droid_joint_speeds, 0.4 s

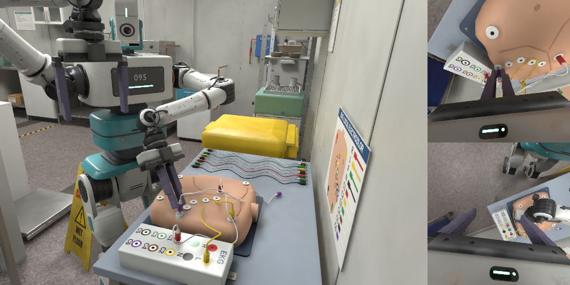R joints -22 136 48 108 135 -90 46, 370 -239 373, 0 0 -100, 0 100 0, 128. L joints 87 -3 -102 93 51 -85 103, 490 -86 107, 58 0 -82, -1 100 0, 14. Torso joints 379. Base. Camera 1048 -482 538, -68 65 -34, 68 73 3

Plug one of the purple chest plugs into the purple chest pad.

[0.00, 0.00, 0.00, 0.00, 0.00, 0.00, 0.00, 0.00, -0.06, 0.00, -0.02, -0.04, -0.01, 0.03, -0.02, 1.00, 0.000, 0.000, 0.000, 0.000]
